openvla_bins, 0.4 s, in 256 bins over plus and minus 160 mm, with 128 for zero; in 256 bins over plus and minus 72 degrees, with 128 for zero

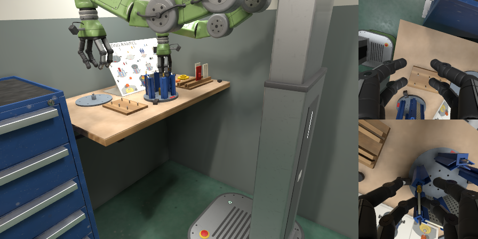R -74 -250 1245, 5 92 39, -16 39 -91, 48, tips 18 -32 147, 18 32 147, -18 10 147, -18 -8 146. L -296 -200 849, 5 92 40, -91 -13 40, 38, tips 18 27 146, 18 -27 146, -18 -26 146, -18 27 147. Base. Camera 1179, -4 -92 -40

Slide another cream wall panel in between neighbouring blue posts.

135 94 125 129 140 133 121 128 123 128 128 133 128 128 137 128 128 118 128 128 128 128 128 128 128 77 128 128 128 128 128 128 128 128 128 128 128 128 128 128 128
